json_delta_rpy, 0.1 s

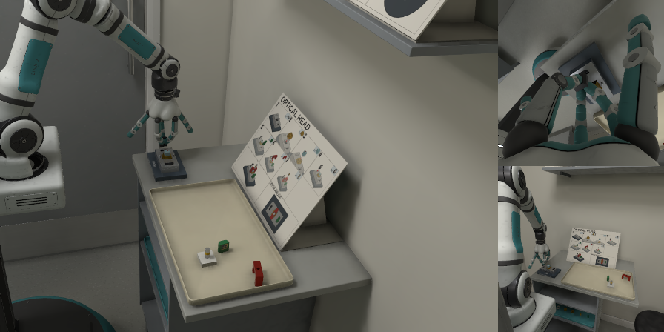R 482 182 935, 0 3 -100, 1 -100 -3, 7, tips 0 -11 147, 96 -31 142, 7 10 146, -7 10 146, -100 -32 140. Base. Camera 163 -1301 1808, 33 78 -53, 94 -33 10

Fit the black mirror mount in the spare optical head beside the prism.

{"arm": {"position": {"x": -0.2, "y": -0.3, "z": -1.0}, "grip": 0.00}}
